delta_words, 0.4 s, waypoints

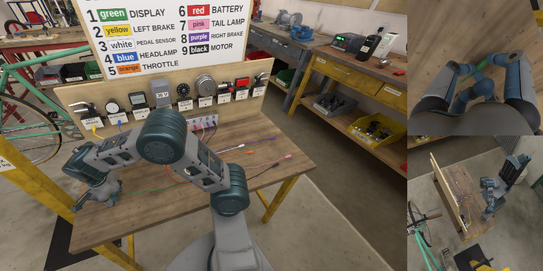R -357 646 333, -7 99 15, -32 -17 93, 1, tips 0 -12 158, 46 0 157, 0 9 156, 23 0 98. Base. Head -27 43. Camera 671, 0 69 73, 100 0 0

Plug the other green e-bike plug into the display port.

R right 3 up 22 near 3 tipnear 2 ccw 1 tipleft 8 close 1t500504498i499500500m500484490r500500500 B500500500 E501500
